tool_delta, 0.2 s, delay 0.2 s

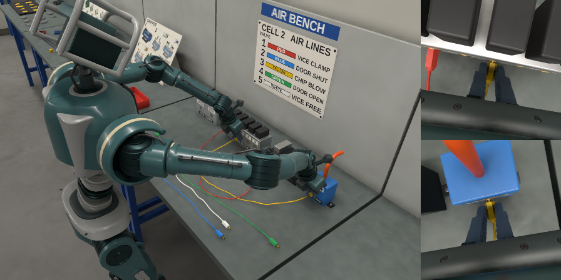R 366 885 923, 36 90 24, 58 -1 -82, 14. L 123 887 1265, 35 90 24, 58 -1 -82, 14. Base. Camera 943, 0 58 81, 100 0 0

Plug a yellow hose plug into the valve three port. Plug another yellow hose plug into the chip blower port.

R515500507500504500486 L514500506500503500486 B500500500
